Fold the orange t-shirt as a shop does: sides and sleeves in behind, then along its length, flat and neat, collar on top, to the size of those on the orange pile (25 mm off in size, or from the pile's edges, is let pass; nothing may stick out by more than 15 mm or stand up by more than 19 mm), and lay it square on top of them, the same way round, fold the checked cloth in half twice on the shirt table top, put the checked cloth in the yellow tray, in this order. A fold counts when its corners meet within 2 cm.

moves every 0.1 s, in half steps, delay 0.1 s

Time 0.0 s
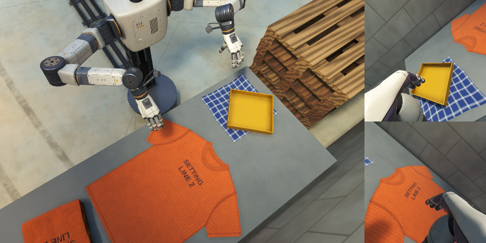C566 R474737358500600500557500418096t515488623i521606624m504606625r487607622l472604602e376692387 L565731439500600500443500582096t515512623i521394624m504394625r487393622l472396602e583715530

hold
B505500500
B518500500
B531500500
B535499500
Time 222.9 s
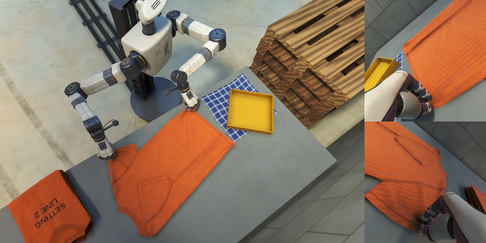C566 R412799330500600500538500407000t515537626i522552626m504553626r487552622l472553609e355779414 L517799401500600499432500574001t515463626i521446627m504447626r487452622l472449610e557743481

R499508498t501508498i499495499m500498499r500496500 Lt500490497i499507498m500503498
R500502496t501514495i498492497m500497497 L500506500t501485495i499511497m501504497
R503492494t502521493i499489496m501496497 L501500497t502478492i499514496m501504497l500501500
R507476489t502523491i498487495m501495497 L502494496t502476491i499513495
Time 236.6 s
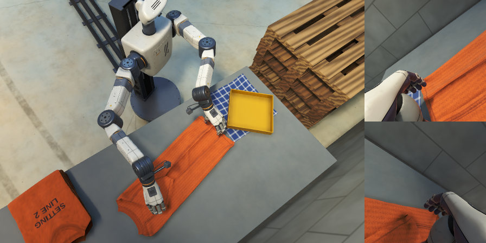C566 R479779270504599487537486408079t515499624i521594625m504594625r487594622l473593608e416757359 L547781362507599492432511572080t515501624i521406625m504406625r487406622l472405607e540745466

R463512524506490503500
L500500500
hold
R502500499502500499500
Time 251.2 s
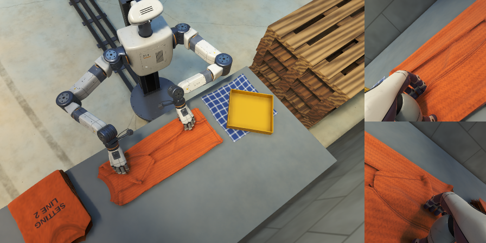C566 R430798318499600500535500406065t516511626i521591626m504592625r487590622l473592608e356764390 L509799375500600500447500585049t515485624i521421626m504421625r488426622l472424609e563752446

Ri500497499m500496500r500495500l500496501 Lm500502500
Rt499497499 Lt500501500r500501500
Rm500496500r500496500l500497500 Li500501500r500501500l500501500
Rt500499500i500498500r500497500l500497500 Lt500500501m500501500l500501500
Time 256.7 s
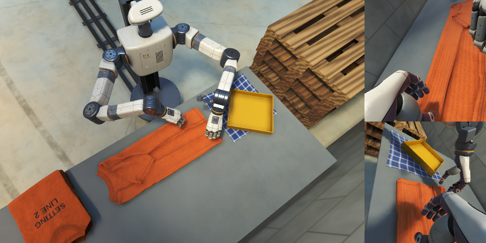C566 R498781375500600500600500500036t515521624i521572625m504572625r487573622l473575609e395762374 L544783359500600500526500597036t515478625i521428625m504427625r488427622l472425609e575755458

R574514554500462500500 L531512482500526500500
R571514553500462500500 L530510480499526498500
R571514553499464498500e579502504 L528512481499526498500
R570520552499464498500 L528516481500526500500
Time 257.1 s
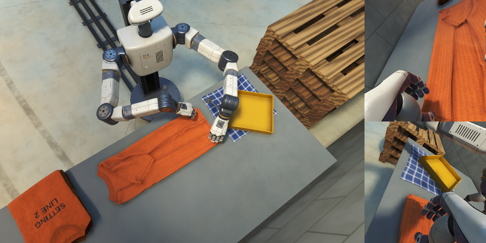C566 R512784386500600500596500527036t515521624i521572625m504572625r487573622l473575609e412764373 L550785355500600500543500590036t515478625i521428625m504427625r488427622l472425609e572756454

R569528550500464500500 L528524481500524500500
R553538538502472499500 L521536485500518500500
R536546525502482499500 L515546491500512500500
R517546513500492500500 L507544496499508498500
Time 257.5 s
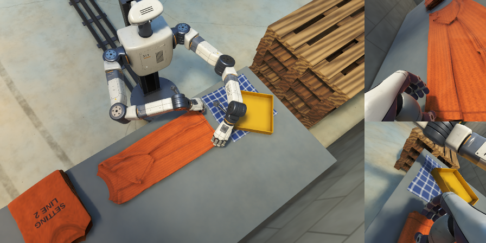C566 R525790395500600501588500547036t515521624i521572625m504572625r487573622l473575609e427766375 L555791351499600501556500583036t515478625i521428625m504427625r488427622l472425609e567759449

R506536506 L502534499
R501520502499500498500 L500520500500500500500
hold
R499502498
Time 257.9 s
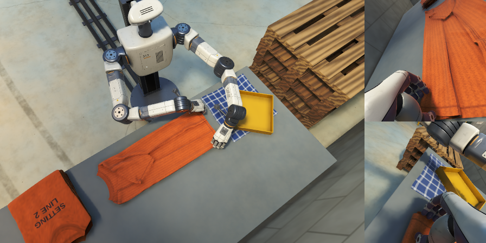C566 R526796396500600500587500550036t515521624i521572625m504572625r487573622l473575609e429771376 L556797351500600500558500581036t515478625i521428625m504427625r488427622l472425609e567762449

hold
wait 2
L500502500
R500502500 L500504500
R500506500 L500506500
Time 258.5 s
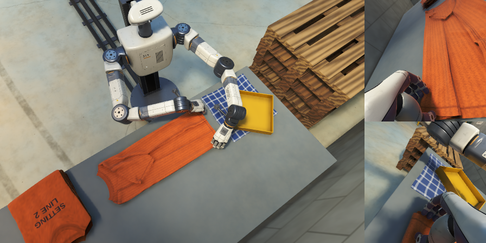C566 R526797396500600500587499549036t515521624i521572625m504572625r487573622l473575609e428771376 L556797351500600500558500582036t515478625i521428625m504427625r488427622l472425609e567762449

R500508500 L500508500
R500508500 L500508500
R500508500 L500508500
R500506500
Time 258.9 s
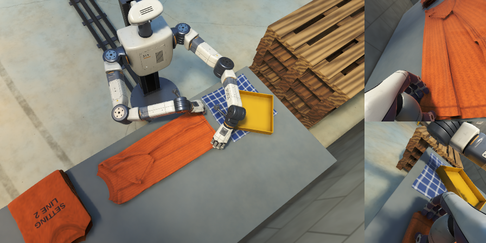C566 R526798396500600500587500549036t515521624i521572625m504572625r487573622l473575609e428772376 L556798351500600500558500582036t515478625i521428625m504427625r488427622l472425609e567763449

L500504500
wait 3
R500502500 Lm501500501
R500506500t500500501 L500504500
R500508500 L500506500t500501499
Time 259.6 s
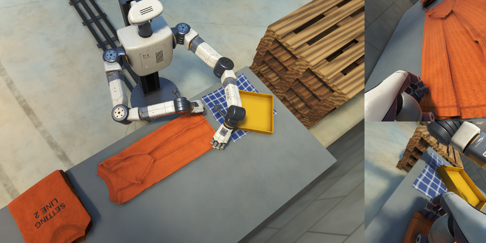C566 R526799396500600500587500549036t515521624i521572625m504572625r487573622l473575609e428772376 L556799351500600500558500582036t515478625i521428625m504427625r488427622l472425609e567764449

R500508500 Lm500501500
Li499499501
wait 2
Rt500506500i500496500m500495500r500494500l500495500 L502508499t500497501i500506500m500506500r500505500l500505500
Li500507500
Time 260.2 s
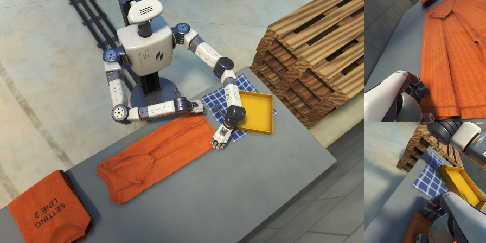C566 R526799396501600500587500549036t515521625i521572625m504572625r487573622l473575609e428772376 L556799351500600500558500582036t515479624i520428626m504428626r488427622l472425609e567764449

Ri500496500r500494500l500495500 Lt500496501r500505500l500505500
R502508499t501507499i500496500m500495500r500494500l500495500 L503508501t500495500i500507500m500506500r500506500l500505500
Ri500496500m500495500r500494500l500495500 Lt500494500i500507500m500506500r500505500l500505500
Rt501506499i500496500r500494500l500495500 Lt500494500i500508500m500506500r500506500l500506500
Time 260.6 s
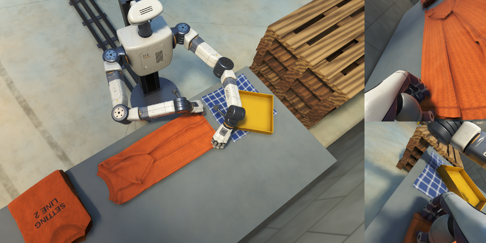C566 R526799396500600500587500549027t514525625i521568625m504567625r487566622l472569609e428772376 L556799351499600500558501582027t515476625i521434626m504434626r488433622l472431609e567764449

Rt500505500i500496500m500495500r500494500l500495500 L503510501t500494499i500508499m500506499r500506500l500506500
Ri500496500m500495500r500494500l500495500 Lt500494500i500509499m500506500r500506500l501506500
Rt500504500i500496500m500495500r500494499l500495500 L504510500t500494500i500508499m500506500r500506500l501506500
Rt500506500i500495500m500495500r500494499l500494500 Li500507499m500505500r500506500l500506500
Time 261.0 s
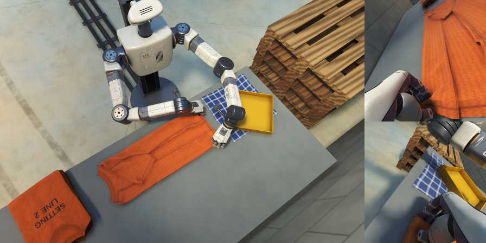C566 R526799396501600500587500549018t515529625i521563625m504561625r487559622l472563609e428772376 L555799351499600500558501581013t515470624i521442626m504441625r488441622l472438609e567764449

Rt500507500i500495500m500495500r500494500l500494500 Lt500494500i500507499m500506500r500506500l500506500
Ri500495500m500495500r500495500l500494500 Lt500493500i500507499m500506500r500506500l500506500
Rt501502499i500494500m500495500r500495500l500494500 Lt500492499i500507498m500506499r500506500l500506500
Ri500494500m500494500r500495500l501494500 Lt500495499i500505499r500505499l500506500
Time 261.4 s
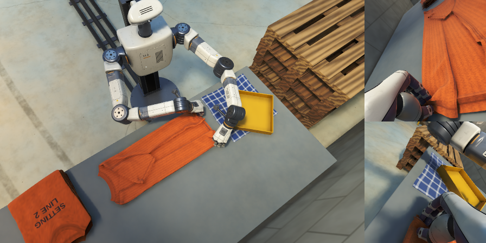C566 R526799396501600500587500549010t514532626i521558626m504556626r487552622l472555609e428772376 L556799351500600500558500582005t515467626i521447626m504447626r488448622l472446610e567764449

Ri500493500m500494500l501495500 Lt500489497i499506498
Ri500493499m500494499 Lt501484496i499507498m501505498
Ri500492498m500495499 Lt501483495i499509497r500501500
Rt501508499i500496499m500498499
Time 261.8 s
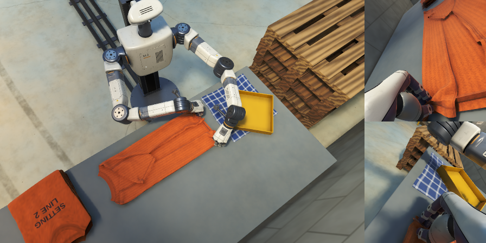C566 R526799396501600500587499549006t515530625i521553626m504551626r487548622l473549610e428772376 L556799351500600500558500582002t515466626i521449626m504448626r488452621l472451610e567764449

R501502497t501514497i499494498m501497499 L503504498t502479493i499512496m500507497
R502494499t502521494i499491496m501495497 L504496500t502477492i498512495
R505482501t502522493i499489496m501494497 L508482502m500507496
R509466504m500493497 L509466504i498513495
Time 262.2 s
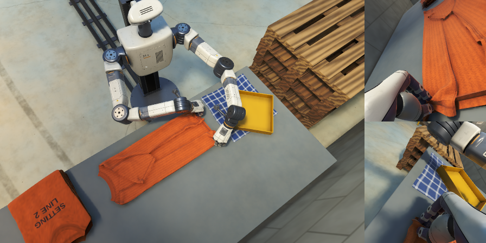C566 R526798396500600500587500549002t515533625i521551626m504550626r487548622l473549609e428772376 L556799351500600500558500582001t515465626i522449626m504449627r488453621l472452610e567763449

R511450507 L511448507
R512440509501500502500t502521493i498488495 L512440509
R512440509m501492496 L513440506499500498500
R510448506 L510448506
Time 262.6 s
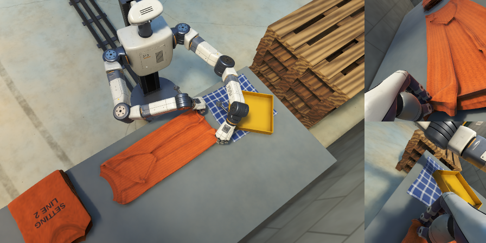C566 R528789397500600500587500549002t515533625i522550626m503550626r487548622l473549609e432767377 L558789352500600500558500582001t515465626i522449626m503448626r488453621l472452610e567759449

R509458504 L509458504
R506470503 L506470503
R504482502 L504482502
hold
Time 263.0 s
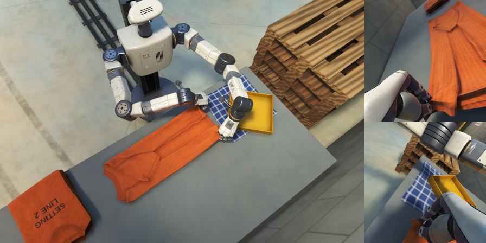C566 R530780398500600501587500549002t515534625i521551626m502550626r487548622l473549609e435762378 L560780353500600500558500582001t515465626i522449626m503448626r488453621l472452610e566754449

L500498500
hold
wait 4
R504492502 L503492501
R506482503501502497500 L506482503497500499500
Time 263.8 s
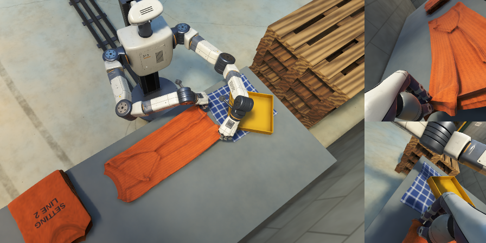C566 R530779398500600501587500549002t515534625i521551626m502550626r487548622l473549609e436761378 L560779354500600500558500582001t515465626i522449626m503448626r488453621l472452610e566754449

R510470506501504495500e503478501 L510470508494498497500
R512462509501504495500e504478502 L513460511492496495500
R517450513503504494500e512476505 L520450514491496493500e518476522
R521442516504506491500e516476507 L521444516490496494500e521472527
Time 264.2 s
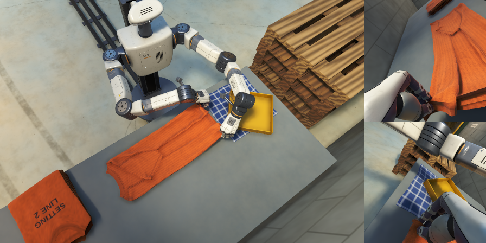C566 R532774399502600501588497548002t515534625i521551626m502550626r487548622l473549609e437758378 L562774355502600497557501582001t515465626i522449626m503448626r488453621l472452610e568752451

R523440515504506491500e518472508 L525438518490494494500
R525442518504506491500e519474509 L526442520490494494500
R529442518506506490500e521472511 L530442519490496494500
R531444521505506488500 L531446521490496494500
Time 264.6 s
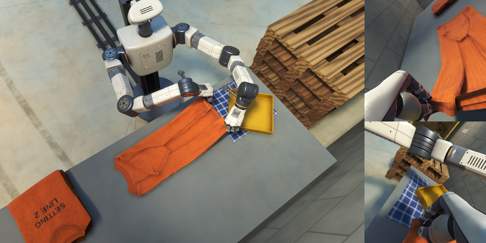C566 R537762403509600504589491544002t515534625i521551626m502550626r487548622l473549609e440753380 L567762358507599490554505584001t515465626i522449626m503448626r488453621l472452610e572746456

R534444522505506488500 L534444522490496494500
R534446522503506489500 L535446524490496494500
R535450524504506491500 L536446525491496496500
R536452525506506490500 L537450527492496495500
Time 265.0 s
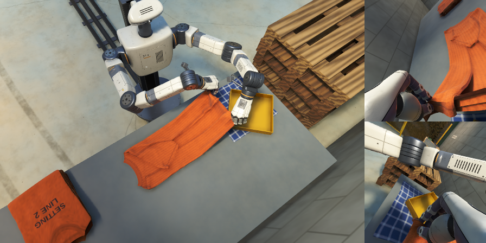C566 R544751407516598507590482540001t514534625i521551626m502550626r487548622l473549609e445747383 L574751362511598483552509585001t515465626i522449626m503448626r488453621l472452610e575742461

R539452526505504488500 L540452528492496495500
R541454527503504489500e522464522 L541454527492496495500
R540456528503504489500e515448521 L542456528492496495500
R539456526504506491500e509444523 L540456528492496495500
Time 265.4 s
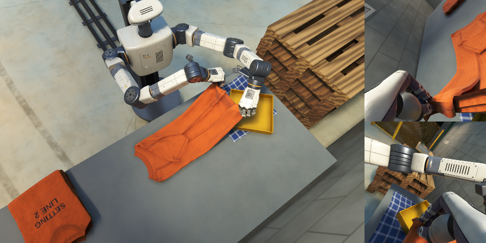C566 R552741412524597509590475536001t514534625i521551626m502550626r487548622l473549609e450742387 L582741367515596478550512586001t515465626i522449626m503448626r488453621l472452610e577739465

R535460524504504491500e506450522 L536462525492498495500
R530468519504504491500e507460519 L530466519494498497500
R523476515e500470516 L523476515496498498500
R515484510502502496500e503478512 L515484510496498498500
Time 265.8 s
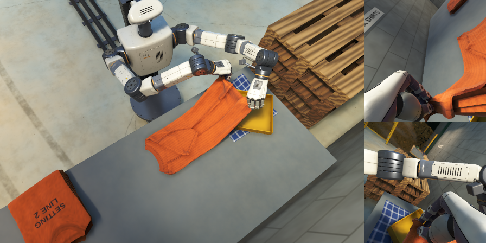C566 R560733417530595511589468533001t514534625i521551626m502550627r487548622l473549609e452732391 L590733372518595473549515586001t515465626i522449626m503448626r488453621l472452610e578736469

R508490505 L510490506
hold
R500498500
hold
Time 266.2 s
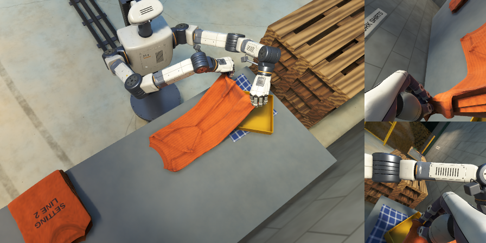C566 R562731419531594511589467532001t514534625i521551626m502550627r487548622l473549609e453729393 L592730374519594472548516586001t515465626i522449626m503448626r488453621l472452610e579735470

hold
hold
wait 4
R492498495 L492498495
R482496490498500501500e482488492 L482496490
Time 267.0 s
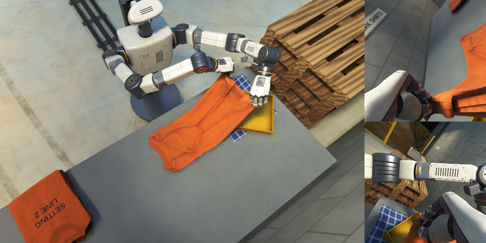C566 R562730419532594511589467532001t514534625i521551626m502550627r487548622l473549609e453729393 L592730374519594472548516586001t515465626i522449626m503448626r488453621l472452610e579735470

R471494482499500503500e472480491 L470494481
R462492476499498505500e468482489 L462492476501500502500
R453490467497498506500e466490485 L454490469
R445490463498498508500e464494482 L446490464503500501500
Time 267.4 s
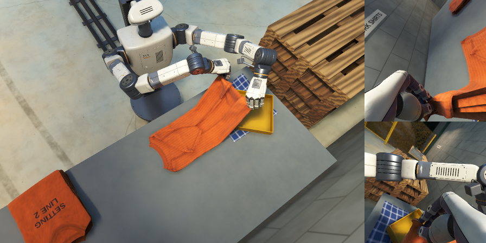C566 R555729415529595510589469533001t514534625i521551626m502550627r487548622l473549609e448726391 L586729370519594472548516586001t515465626i522449626m503448626r488453621l472452610e577734467

R441492463498498508500e461496481 L440494461
R440492461498498508500 L437494460501500502500
R440496461496498509500 L441496463
R442500460496498509500 L443498462499500503500e473490474
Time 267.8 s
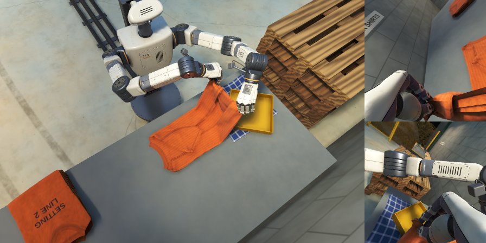C566 R543728407524597509590474534001t514534625i521551626m502550627r487548622l473549609e440725387 L574728362518595473548515587001t515465626i522449626m503448626r488453621l472452610e571732461

R442504460496498509500 L442504460500500504500e473492474
R442506460498498508500 L442508460499500505500e476496470
R442510460498498508500 L442512460
R442514460498498508500 L443514462498498504500
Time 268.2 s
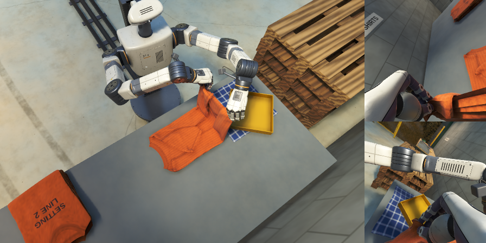C566 R531729398518598507591480536001t514534625i521551626m502550627r487548622l473549609e432726384 L562729354515595473547517586001t515465626i522449626m503448626r488453621l472452610e566730455

R444518464498498508500 L443516462499498505500
R444520464498500508500 L444520464498500508500
R444522464498500508500 L444524464497500506500
R444526464498500508500 L446526464497500506500
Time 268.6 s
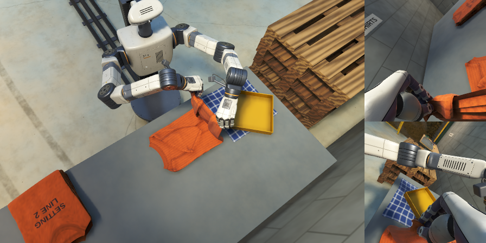C566 R519732391513599505592486537001t514534625i521551626m502550626r487548622l473549609e423729380 L550732346511595472546520587001t515465626i522449626m503448626r488453621l472452610e561732450

R446530464497498506500 L446528464497500506500
R447532466497500506500 L447534466496500509500e486516480
R450538467498500508500 L448538468496500509500
R453540467498500508500 L453540467496498509500
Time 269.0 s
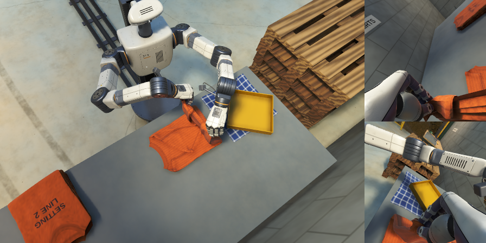C566 R508739383509600503592491538001t514534625i521551626m502550626r487548622l473549609e414734377 L539739339506595470545524586001t515465626i522449626m503448626r488453621l472452610e557735445

R453542467497500506500 L453542467496498509500
R453544467497500506500e458518495 L453546467496498509500
R454546469498500508500 L454546469495498508500
R455546471496500509500 L455548471497498506500
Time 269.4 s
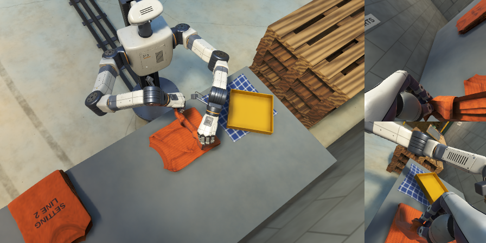C566 R498748376504600502592496538001t514534625i521551626m502550626r487548622l473549609e406738376 L529748332501595468542529586001t515465626i522449626m503448626r488453621l472452610e555741441

R458548472496500509500 L458548472498496508500
R458550472497500506500 L458550472498496508500
R459554473497500506500 L459554473498496508500e486526488
R461554474498500508500 L461554474498496508500e486524488
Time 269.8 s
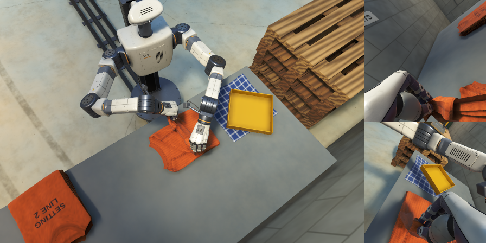C566 R489758370499600499593502538001t515533625i521551626m502550626r487548622l473549609e399743375 L520758326497594466538533587001t515465626i522449626m503448626r488453621l472452610e551747438

R464556475496500509500 L462556476498496508500
R465556476496500509500 L465556476498496508500
R466558478497500506500 L468558477500494507500
R469558479497500506500 L468558477500494507500
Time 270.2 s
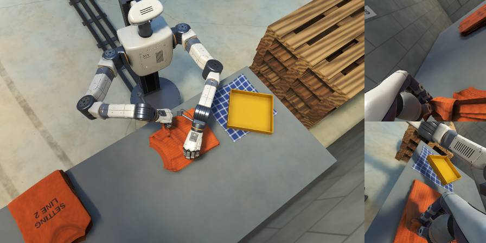C566 R482769365493600497592508538001t515533625i521551626m502550626r487548622l473549609e392748375 L512769321492593465534536587001t515465626i522449626m503448626r488453621l472452610e548752435

R473554481497500506500e479514503 L473552481500494507500
R479544484497500506500 L477546485499496505500
R484532489499500505500 L484534489499498505500
R489524493 L488524491499498503500
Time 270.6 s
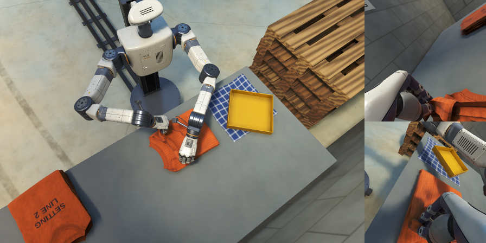C566 R477779361489599495592512538001t515533625i521551626m502550626r487548622l473549609e388752375 L507779317489593464529537588001t515465626i522449626m503448626r488453621l472452610e544758433

R494514497 L494512494
R497504499 L499504498
hold
hold
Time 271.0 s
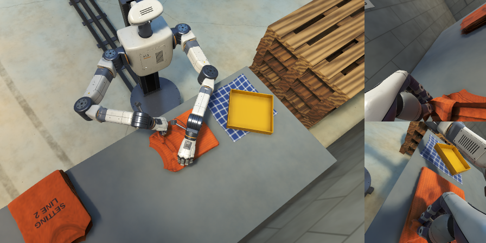C566 R475782361488599495592513538001t515533625i521551626m502550626r487548622l473549609e387754376 L506782316489593464528537588001t515465626i522449626m503448626r488453621l472452610e542760432

hold
R497504499 L497502499
R496508498498500501500 L496508498
R494514494499498503500 L495514496500502500500
R491520493499498503500 L494518494500504500500
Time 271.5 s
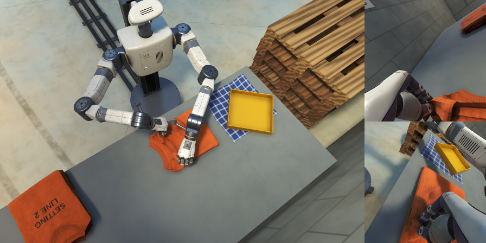C566 R475783361488599495592514538001t515533625i521551626m502550626r487548622l473549609e386754376 L506782316489593464528537588001t515465626i522449626m503448626r488453621l472452610e542760432

R490526492499498503500 L490524492501504502500e487504494
R488528491498496504500 L489528493501504502500
R488526491 L489524493500504500500
R491522493499498503500 L492520495500504500500
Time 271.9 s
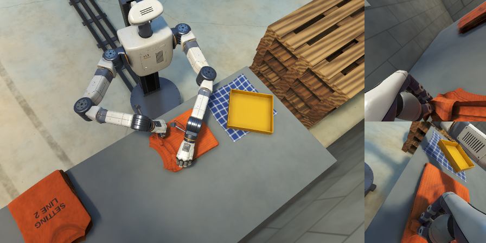C566 R473787359486599494591516539001t515533625i521551626m502549626r487548622l473549609e386756376 L504787315487593465530537588001t515465626i522449626m503448626r488453621l472452610e540762431

R492518495499498503500 L492514495e491498496
R495512496 L495512496500502500500e495492499
R496506498 Le496494498
hold
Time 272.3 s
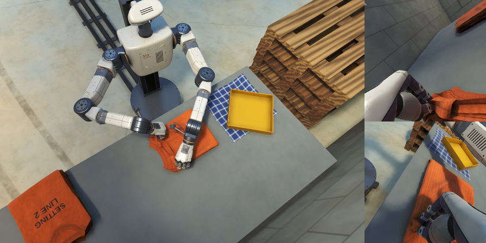C566 R472791358484598493590517541001t515533625i521551626m503549626r487547622l473549609e385757376 L502790314487593465532537587001t515465626i522449626m503448626r488453621l472452610e538762430

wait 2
R500500500t502519493i499490496m502495497r500501500l499502500 Lt502480493i498511496m501506497r500498500l500498500
Rt501508497i500501499m501505499r499510501l498508501 Lt501492496i499500499m500497498r499492501l498491501
Rt500495499i500514501m500514500r499520500l498521501 Lt501507498i500486500m501490498r499482501l499480501
Rt500489500i500515500m501517500r499521500l500522500 Lt501513499i500481500m500485499r499479500l500478500
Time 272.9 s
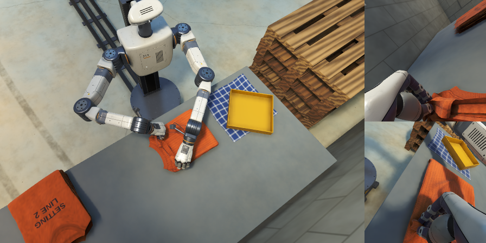C566 R471791358484598493590517541002t515534625i521551626m504551626r487549622l472551610e385757376 L502790314487593465532537587002t514464625i521448626m504447626r487451622l472449610e538762430

Rt500486500i500519499m501515499r501514499l501514499 Lt501516500i500480498m501485500r501485500l501485499
Rt500491500i500511499m501511499r501508499l502506499 Lt500510501i500488499m500489501r501491499l502494499
Rt500497500l501503499 Li500496499r501496500l501497499
Ri500501500m500503500
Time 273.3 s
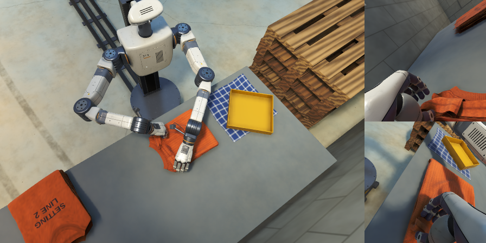C566 R471791358484598493590518541032t515522624i521571625m504569625r487570622l472571610e385757376 L502790314487593465532537587033t515478624i521429625m504431625r487431622l472429610e538762430

Lt500499500i500501500l500498500
R499500498l500501500 L499500498l500499500
R496500498
L497500499
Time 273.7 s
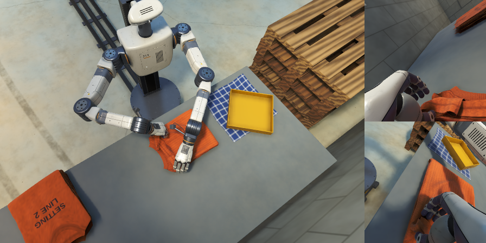C566 R471791357484598493590518541034t515522624i521572625m504572625r487572621l472574609e385757376 L502790314487593465532537587034t515478625i521429625m504429625r488429622l472426609e538762430

hold
hold
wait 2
R496500498 L495500496e495490499
R491500493 L490502492497498499500e491488496
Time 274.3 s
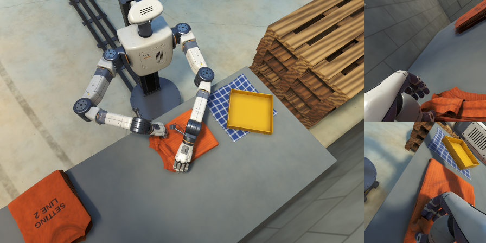C566 R471791357484598493590518541034t515522624i521572625m504572625r487572621l472574609e384757376 L502790314487593465532537587034t515477625i521429625m504429625r488429622l472426609e538762430

R483500487 L484502489496498500500e487488494
R476502484 L477502485496498500500
R470504481 L474502480496496500500
R466502478 L471500475494496501500
